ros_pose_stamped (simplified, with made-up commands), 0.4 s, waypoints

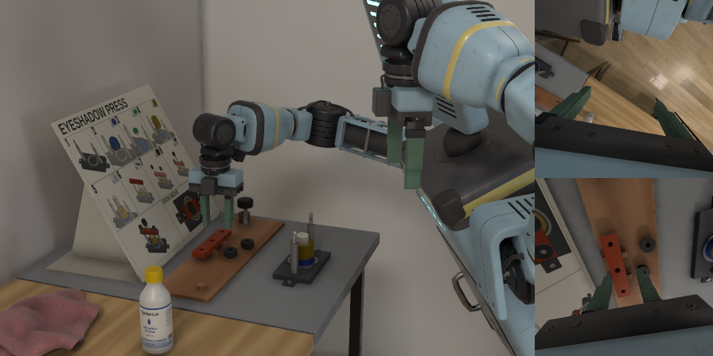R 566 -309 78, -1 0 -100, -92 39 1, 42. L 284 232 370, 0 0 -100, 0 100 0, 110. Base. Camera 519 1249 693, -4 -95 -31, -100 4 -1
right_pose: {position: {x: 0.5660, y: -0.3092, z: 0.0776}, orientation: {x: 0.552, y: -0.834, z: -0.004, w: 0.002}}
right_gripper: {position: 0.0423}
left_pose: {position: {x: 0.2841, y: 0.2315, z: 0.3698}, orientation: {x: -0.001, y: 1.000, z: 0.000, w: 0.000}}
left_gripper: {position: 0.1100}
base: {forward: 0.0000, left: 0.0000, turn_left: 0.000}

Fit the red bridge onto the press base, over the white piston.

right_pose: {position: {x: 0.5775, y: -0.3143, z: 0.0641}, orientation: {x: 0.549, y: -0.836, z: 0.000, w: -0.001}}
left_pose: {position: {x: 0.2837, y: 0.2313, z: 0.3700}, orientation: {x: -0.001, y: 1.000, z: 0.000, w: 0.000}}
base: {forward: -0.0002, left: -0.0001, turn_left: 0.000}
